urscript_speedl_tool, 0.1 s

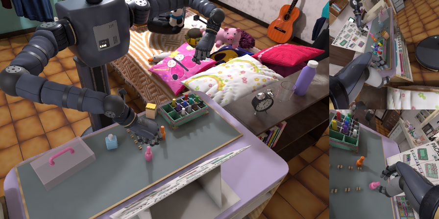R -44 717 592, 0 100 0, 100 0 5, 24, tips 15 27 125, 24 66 125, 6 67 126, -10 41 67, -21 39 60. L 197 670 1093, 0 100 0, 54 0 84, 24, tips 15 -27 124, 24 -66 125, 6 -66 125, -10 -40 66, -21 -39 60. Base. Camera 831, 2 68 73, 100 -3 0

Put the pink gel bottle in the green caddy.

speedl(in_tool([-0.001, 0.008, 0.065, 0.00, 0.00, 0.00]), a=5) # right
rq_move(196) # right
set_thumb([0.001, 0.029, -0.005]) # right
set_index([0.000, -0.020, 0.000]) # right
set_middle([0.000, -0.034, -0.005]) # right
set_ring([0.000, 0.000, 0.000]) # right
set_little([0.000, 0.000, 0.000]) # right
speedl(in_tool([0.000, 0.000, 0.000, 0.00, 0.00, 0.00]), a=5) # left
rq_move(191) # left
set_thumb([0.000, 0.000, 0.000]) # left
set_index([0.000, 0.000, 0.000]) # left
set_middle([0.000, 0.000, 0.000]) # left
set_ring([0.000, 0.000, 0.000]) # left
set_little([0.000, 0.000, 0.000]) # left
set_base([0.000, 0.000, 0.00])
